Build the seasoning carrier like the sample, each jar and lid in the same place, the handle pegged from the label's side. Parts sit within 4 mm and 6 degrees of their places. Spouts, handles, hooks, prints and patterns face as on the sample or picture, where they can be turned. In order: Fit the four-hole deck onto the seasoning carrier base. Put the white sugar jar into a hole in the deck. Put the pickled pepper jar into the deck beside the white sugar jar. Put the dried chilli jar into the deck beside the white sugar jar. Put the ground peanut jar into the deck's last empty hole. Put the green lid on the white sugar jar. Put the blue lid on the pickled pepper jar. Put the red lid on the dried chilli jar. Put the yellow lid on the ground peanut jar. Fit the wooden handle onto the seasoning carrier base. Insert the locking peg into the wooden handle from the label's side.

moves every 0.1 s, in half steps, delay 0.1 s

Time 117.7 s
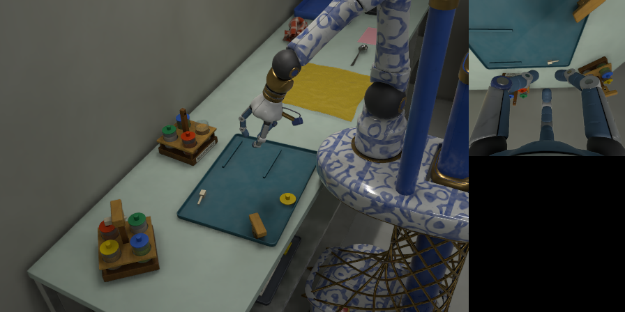C540 R503720529465594505424476439031t500476647i521512647m479512646e589615545

R550626498498506472500e411522450
R554614499495508473500e415526470
R555598500492510476500e420528486
R551580500492510480500e432526498
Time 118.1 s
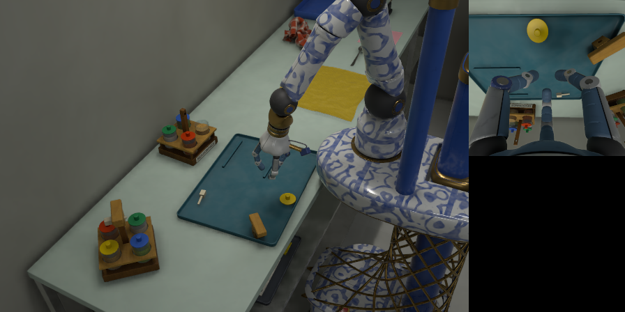C540 R514748527486599506418492443031t500476647i521512647m479512646e569620532

R545560500493508483500
R535542497493506488500
R521524497495504493500
R509510500497502496500
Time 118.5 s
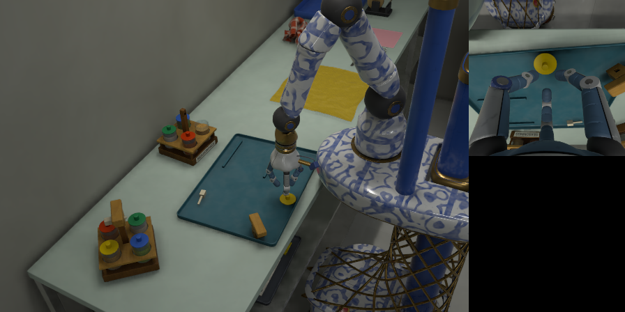C540 R524763527499600501414500449031t500476647i521512647m479512646e556626533

hold
hold
hold
hold
R502516501
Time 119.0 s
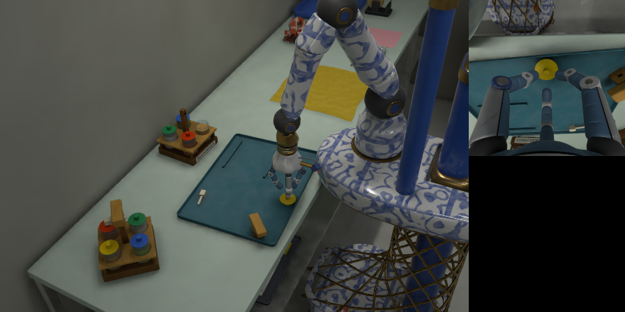C540 R525764527500600500414500450031t500476647i521512647m479512646e555626533

R502532501503500499500
R500534500
R500528500
R502516501
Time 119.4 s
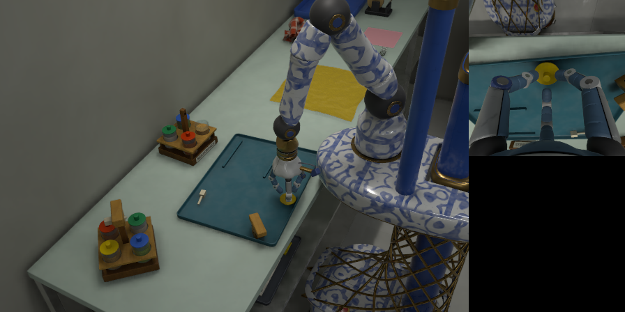C540 R525770527501600501414501450031t500476647i521512647m479512646e550630531

hold
R500500500
hold
Rt500503500i497499500m502499500
Rt500508500i492496500m507496500
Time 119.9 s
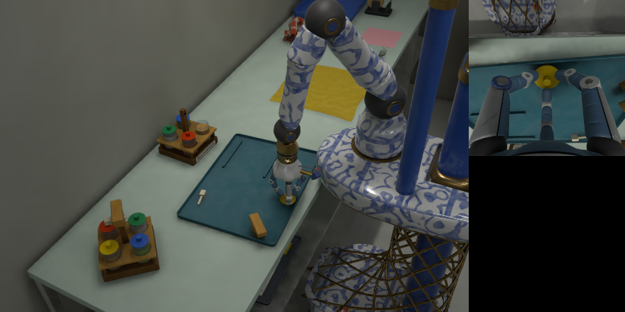C540 R525772527501600501414501450031t500476647i521512647m479512646e548631530

Rt500504500i497498500m503498500
Rt500507497i491494495m509495496
Rt500502500i498499500m502499500
Rt500503501i497499501m502499501
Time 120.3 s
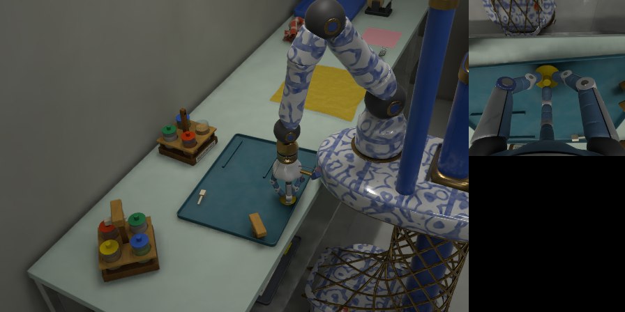C540 R525772527501600501414501450015t500484645i513507645m486508645e548631530

Ri499500502m501500502
Ri499499500
Rt500510495i488493493m512493493
Rt500514493i483490490m517490490
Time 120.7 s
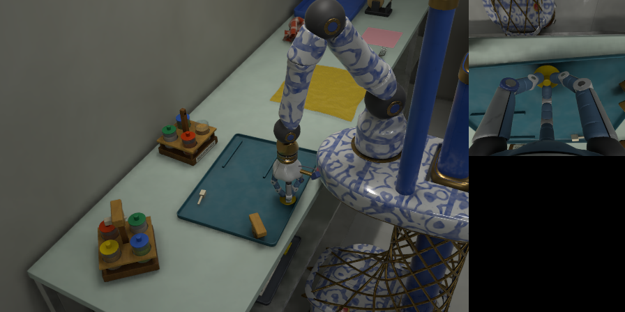C540 R525772527501600501414501450012t500486647i512507646m488507647e548631530

Rt500512494i485492491m514492491
Ri486492492
hold
Rt500510495m513492492
Ri487492492
R500498500
R500486500m513493493
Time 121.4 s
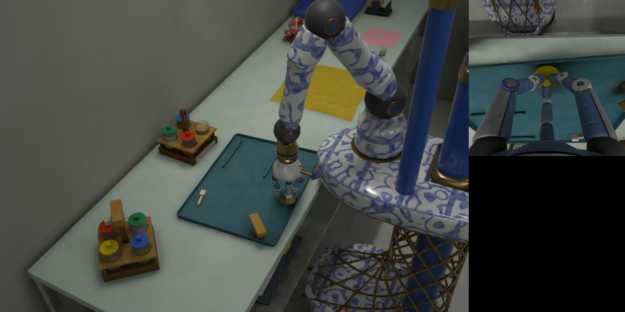C540 R525772527501600501414501450008t500488646i510506645m489506645e548631530

R498476499i487493493
R495476497
R485478499499500502500
R472476517
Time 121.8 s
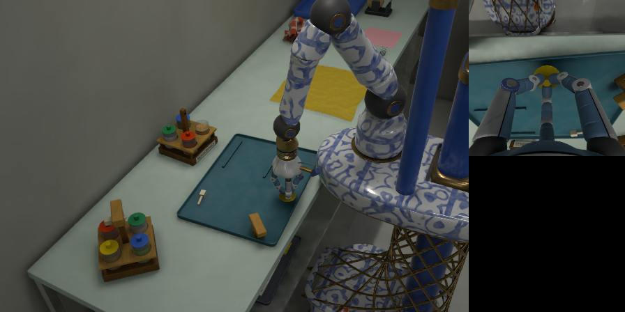C540 R525768527500600501413501450008t500488646i510506646m489507646e552629531

R459474538
R448472557500502500500t500509496i488493493m512493493
R439470566
R437470574m511493494
